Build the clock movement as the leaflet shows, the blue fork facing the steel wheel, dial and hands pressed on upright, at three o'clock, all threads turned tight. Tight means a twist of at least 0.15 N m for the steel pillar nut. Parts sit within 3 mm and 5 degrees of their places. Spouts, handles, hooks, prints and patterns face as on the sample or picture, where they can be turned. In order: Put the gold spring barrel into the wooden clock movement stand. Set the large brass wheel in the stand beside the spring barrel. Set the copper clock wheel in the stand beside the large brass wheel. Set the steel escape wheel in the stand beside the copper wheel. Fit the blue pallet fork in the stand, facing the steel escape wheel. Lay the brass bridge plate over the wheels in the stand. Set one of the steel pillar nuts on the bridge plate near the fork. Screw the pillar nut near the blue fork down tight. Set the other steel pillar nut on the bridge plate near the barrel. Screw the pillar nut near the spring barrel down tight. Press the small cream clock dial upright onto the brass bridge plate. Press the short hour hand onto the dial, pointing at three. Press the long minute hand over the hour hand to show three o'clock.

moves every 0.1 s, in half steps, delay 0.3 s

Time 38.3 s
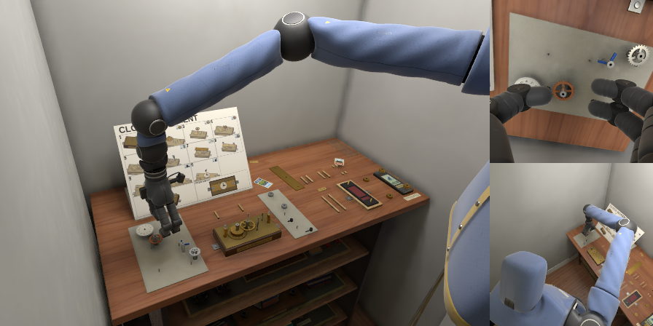C532 R440672434501600499558499418045t500465658i515533660m485533660e534540471

hold
hold
R500498500
hold
R501500497
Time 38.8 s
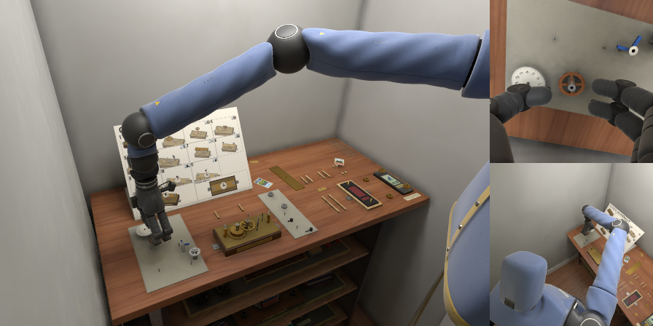C532 R435678434500600500558500419045t500465658i515533660m485533660e530546463

R501508497
R504518498
R504524498
R502526499
R501522497
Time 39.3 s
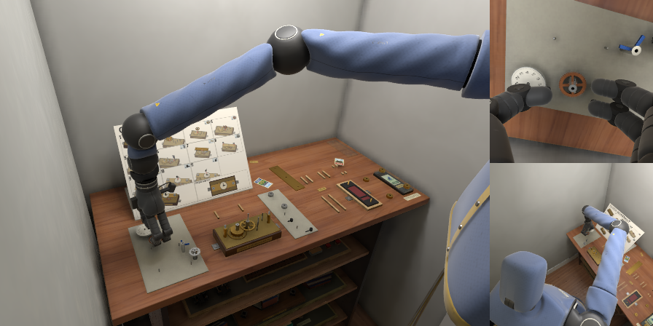C532 R435680434500600500558500419045t500465658i515533660m485533660e530547463

R501512497
R501502497
hold
hold
hold
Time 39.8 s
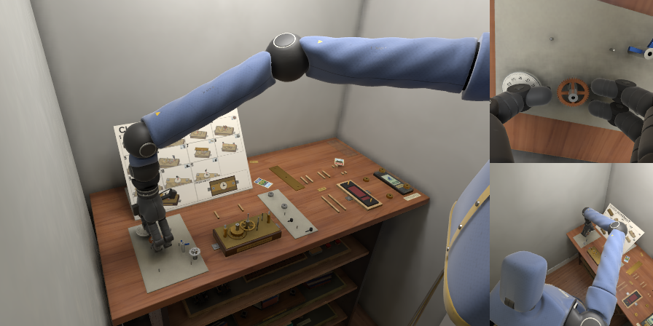C532 R435685434500600500558500419045t500465658i515533660m485533660e529551462

Rt500504500i500495500m500495500
hold
Rt500504500i500495500m500495500
Rt500505501i500495500m500495500
Ri500495500m500495500
Rt500503500i500495500m500495500
Rt500498500i500500499m500495500
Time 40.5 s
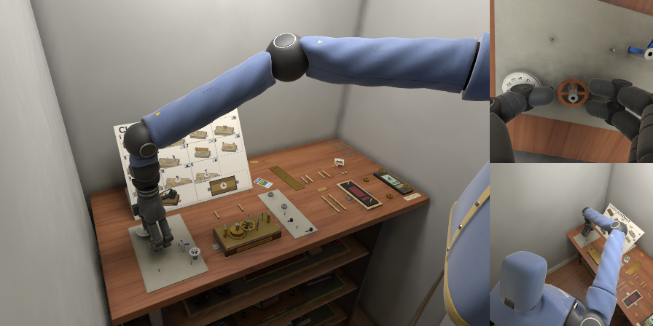C532 R435685434500600500558500419037t500469658i515528660m485528660e529551462

Rt500500499i500499499m500499499
Rt500503498i500498499m500499499
hold
Ri500497500
Rt500503500m500498500
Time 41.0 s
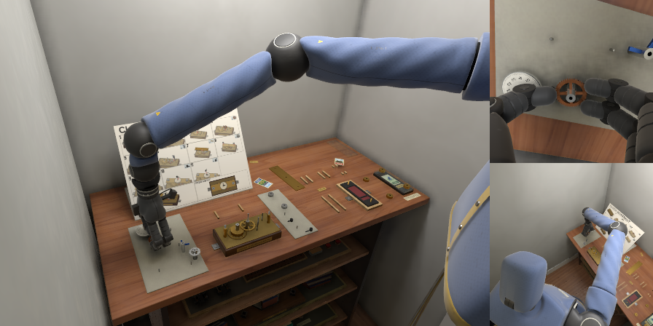C532 R435685434500600500558500419031t500470659i515525660m485523660e529551462

hold
Ri500497499m500497499
hold
hold
hold
R501494497
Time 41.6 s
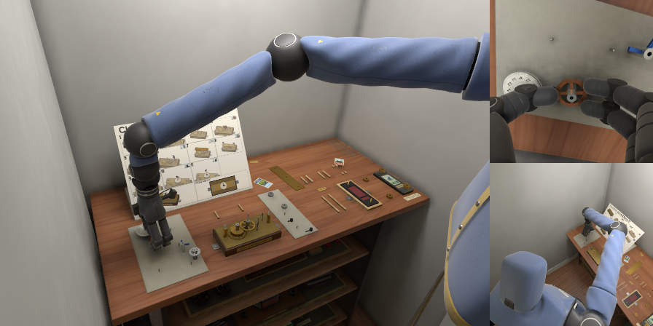C532 R435685434500600500558500419028t500473658i515523660m485523660e529551462

R501484497
R501474497
R504466498e499478498
R504466498
R501464497
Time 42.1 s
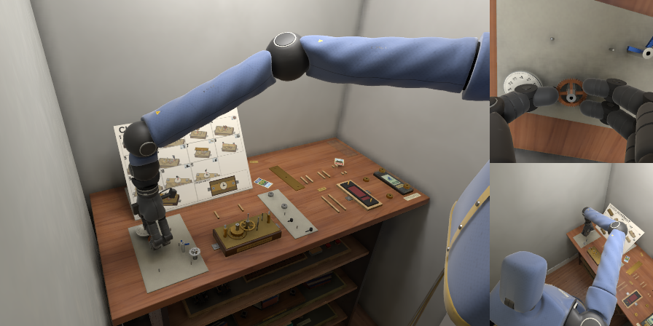C532 R435684434500600500558500419027t500473659i515523659m485522660e529550462

R505462497
R513452500
R528434501500502500500
R541412501500504500500
R567416507499506498500
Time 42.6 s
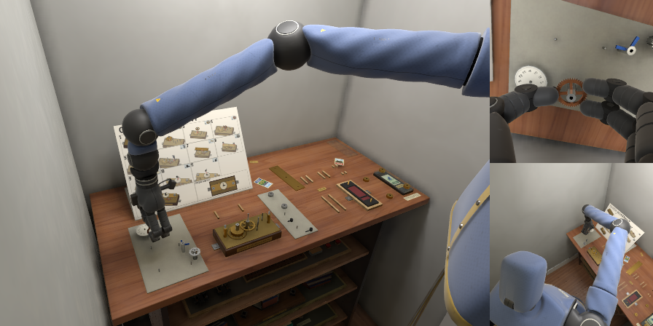C532 R436675434500600500558500419027t500473659i515522659m485522660e530543464

R596436510499506498500m500499500
R619466511499508498500e567470587
R626486512499510498500
R629498513500510496500
R632500514500510496500
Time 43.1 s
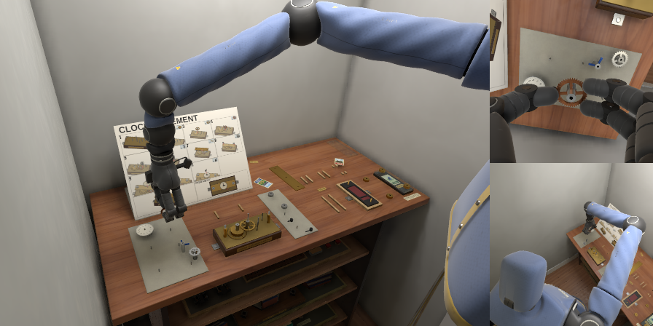C532 R450657436499600500555501417027t500473659i515522659m485522660e541530481

R631500512498510496500e571502569
R629500513499510498500e573500565
R626506512499510498500e573506561
R621524510498508496500e567522553
R602536509498506496500e557528544
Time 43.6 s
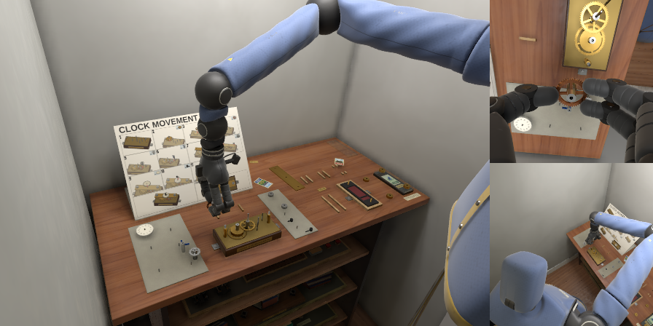C532 R483655440499600500548501412027t500473659i515523660m485522660e560527502

R573544504501506497500
R544540502501504497500
R522526499
R510516497
R503508496
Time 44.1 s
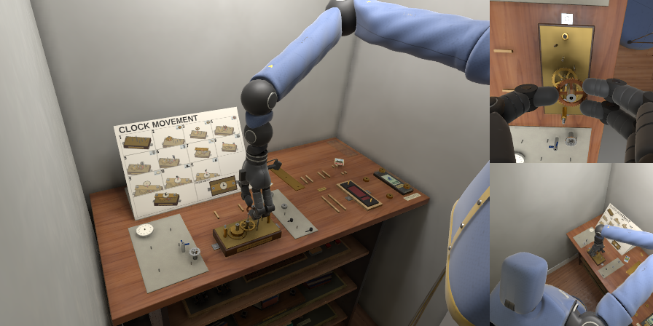C532 R511662443499600500541500409027t500473659i515523660m485522660e576531515

R501506497
hold
hold
hold
hold
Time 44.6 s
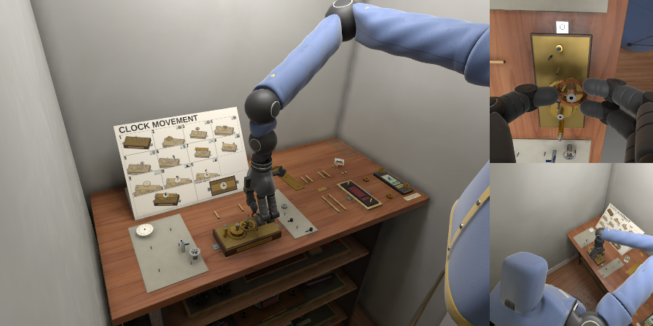C532 R514667443500600500541500409027t500473659i515523660m485522660e577535516

R501502497502500504500
R502508499503500505500
R502510499
R501510497501500502500
R500514496
R501520497
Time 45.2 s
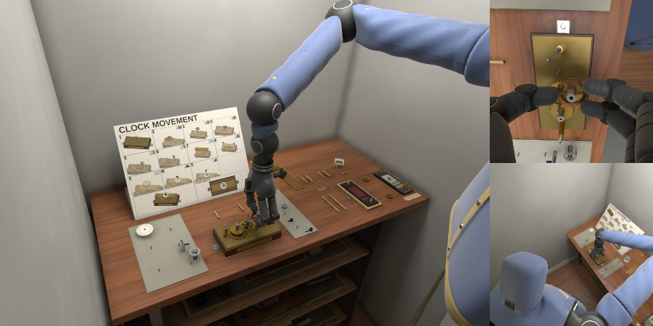C532 R514669444498600501541502409027t500473659i515523660m485522660e577535516

R501526497
R501528497
R501522497
R501514497e501508502
R501504497
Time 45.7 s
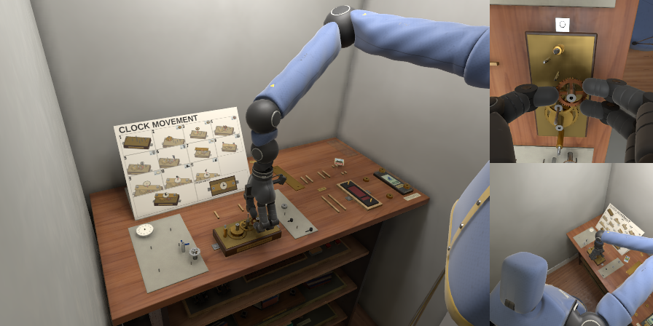C532 R514675443498600501541502409027t500473659i515523660m485522660e577539516

hold
hold
Rt500502499i500498499
Rt500501500i500499500
Rt500499500i500501500m500501500
Rt500497500i500502500m500502500
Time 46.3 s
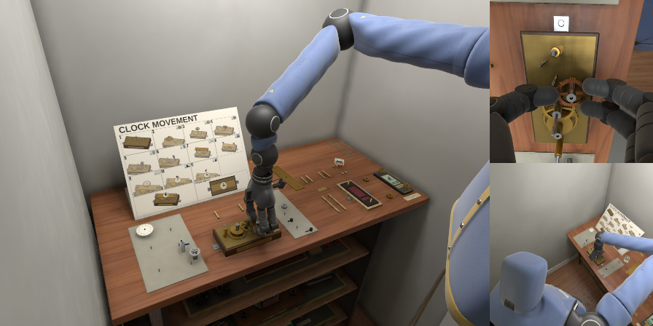C532 R514678443498600501541502409027t500473659i515523660m485522660e576541515

Rt500496500i500504500m500504500
Rt500495500i500505500m500505500
R501498497t500495500i500508500m500509500
Rm500507500
hold
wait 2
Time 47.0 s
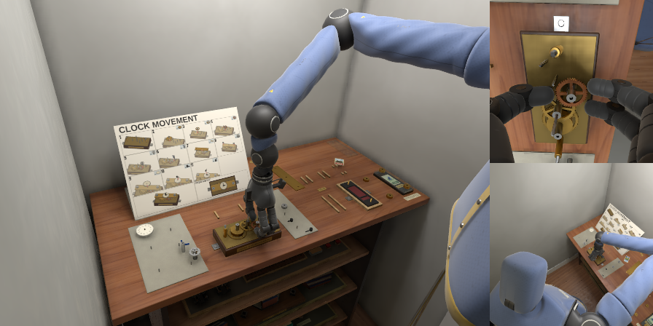C532 R514678443498600501541502409041t500466659i515530660m485530660e576541515

R501482497t500503500i500498500m500497500
R498464496500502500500
R492446493500506500500m500498500
R482436487500514500500t500503499
R452432473500534500500t500501500e471464479
R423440457499556498500
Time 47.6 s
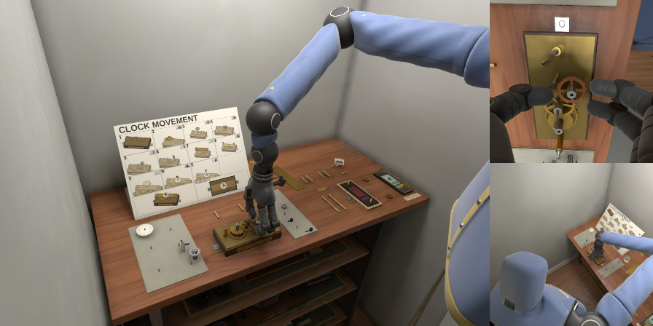C532 R514674444498600501540502408041t500467659i515531660m485531660e577539515

R398460445499570498500
R387484440499580498500
R385500441499584498500e418530430
R390510443498582501500
R405534449499570503500
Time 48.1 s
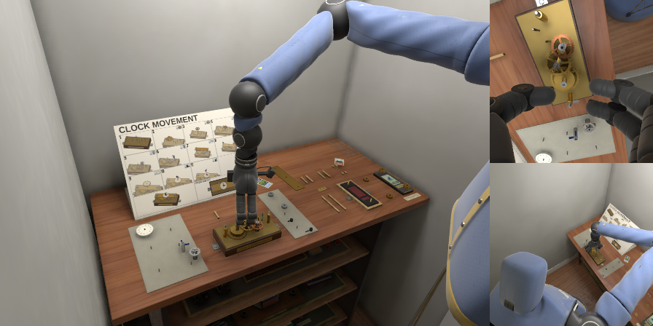C532 R499660436498600501504501400039t500469659i515530660m485530660e566533508

R423564457501556502500e434530427
R446574470501540502500e447528438
R466566482501524502500
R486548491499512503500
R496524497499506503500
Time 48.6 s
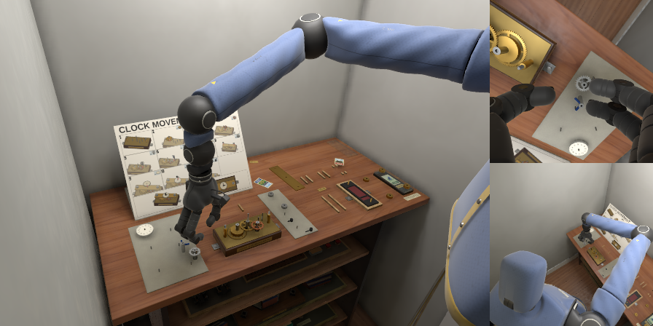C532 R472667422501600500440500420039t500469659i515530660m485530660e546542488

R501508497
R501502497501500502500
hold
hold
R504504498500506500500
